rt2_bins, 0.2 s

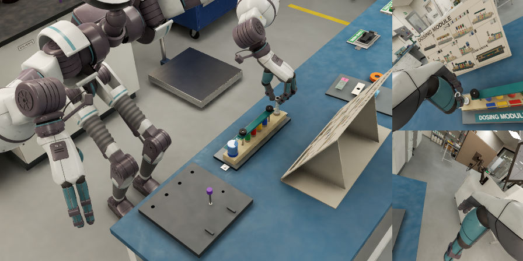R 703 -563 296, 0 1 -100, 86 -50 -1, 119, tips 21 -14 152, 30 130 154, 6 130 155. L 731 212 113, -1 0 -100, -95 -32 1, 10, tips 25 -41 152, 34 -71 154, 9 -72 153. Base. Camera 1399 -837 1116, -53 51 -68, 74 67 -7

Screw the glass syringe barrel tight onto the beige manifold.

0 128 128 128 128 128 128 0 128 128 128 128 128 128 128 128 128 128 128 128 128 128 123 255 127 128 127 128 129 128 128 128 128 128 128 128
